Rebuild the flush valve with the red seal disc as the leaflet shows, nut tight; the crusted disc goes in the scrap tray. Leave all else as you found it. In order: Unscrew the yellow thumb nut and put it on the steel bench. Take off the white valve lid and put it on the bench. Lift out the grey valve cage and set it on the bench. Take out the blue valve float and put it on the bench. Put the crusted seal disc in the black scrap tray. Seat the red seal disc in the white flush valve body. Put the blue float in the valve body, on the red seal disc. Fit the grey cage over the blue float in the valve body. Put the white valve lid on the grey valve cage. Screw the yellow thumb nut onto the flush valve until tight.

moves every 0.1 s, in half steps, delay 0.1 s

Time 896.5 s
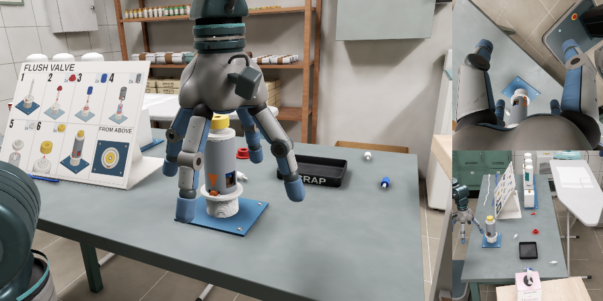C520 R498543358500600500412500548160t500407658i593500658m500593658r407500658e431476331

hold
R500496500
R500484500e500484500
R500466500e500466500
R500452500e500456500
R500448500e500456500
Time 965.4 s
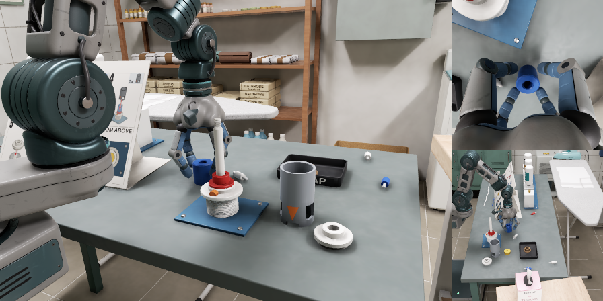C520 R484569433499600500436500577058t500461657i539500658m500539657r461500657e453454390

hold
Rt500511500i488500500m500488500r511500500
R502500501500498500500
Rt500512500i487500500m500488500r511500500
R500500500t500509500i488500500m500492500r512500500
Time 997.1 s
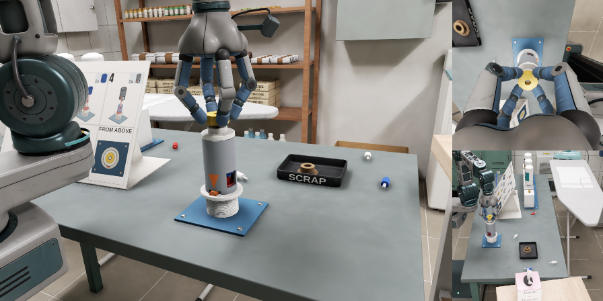C520 R495531398500600500405500470032t500475657i526500657m500526657r475500657e425451386

hold
R500500500500500500500
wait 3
R500502500500496500500t500508497i487501495m500486494r513501494
R500502500500494500500t500501499i498500499m500498499r502500499
Rt500498500i502500500m500502500r498500500
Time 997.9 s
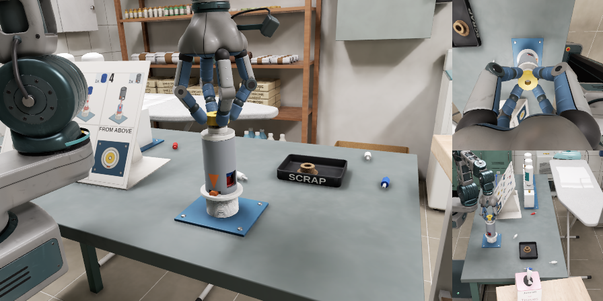C520 R495531398500600500405500469033t500474657i527500657m500527657r474500657e425451386

R501504503500490500500t500496500i504500500m500504500r497500500
R502502501500450500500t500492500i508500500m500508500r492500500
R500502500500406500500t500492500i508500500m500508500r492500500
R500500500500384500500t500495500i505500500m500505500
R500500500500380500500
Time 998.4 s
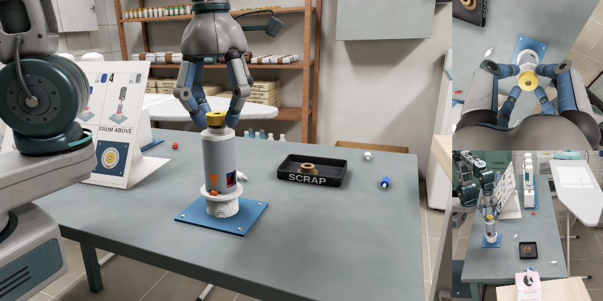C520 R495531398500600500429500430051t500465657i535500657m500535657r466500657e425451385

R500500500500380500500
R500500500500380500500
R500500500500380500500
R500500500500378500500
R500500500499378502500e511502470
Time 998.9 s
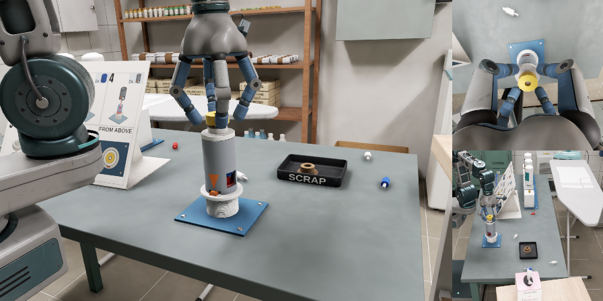C520 R495531398501600500530500405052t500464657i536500657m500536657r464500657e426452380

R500500500499380502500
R501500498500380500500
R500500500500380500500
R500500500500380500500
R500500500499380502500
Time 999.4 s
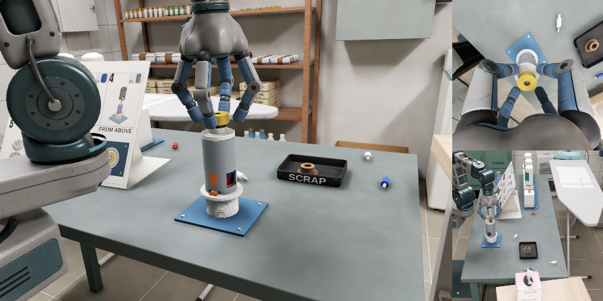C520 R495531398501600500599499483052t500464657i536500657m500536657r464500657e428452372

R500500500499380502500
R500500500500380500500
R500500500502380501500
R500498500500378500500
R500500500500378500500
